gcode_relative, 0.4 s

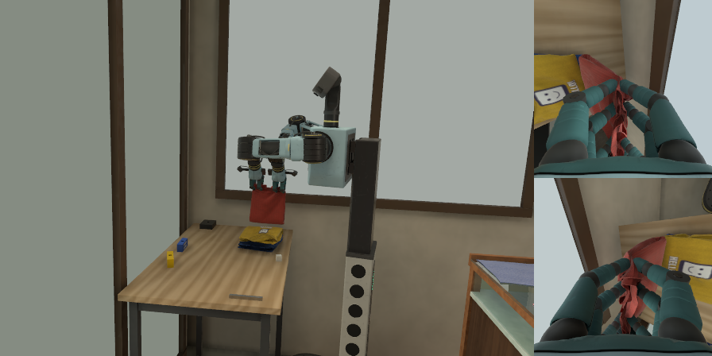R 327 -251 1073, 6 -59 -81, -7 81 -59, 0, tips 18 2 129, 19 19 129, -19 18 129, -19 0 129. L 443 -239 1073, 6 -58 -81, 7 -81 59, 0, tips 18 1 131, 19 -14 131, -19 -12 130, -19 5 132. Base. Camera -223 1699 1450, 30 -94 -16, -95 -31 4

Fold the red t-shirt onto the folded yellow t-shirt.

T1 G91 G1 X0.0 Y0.0 Z0.0 A0.0 B0.0 C0.0 S0.0
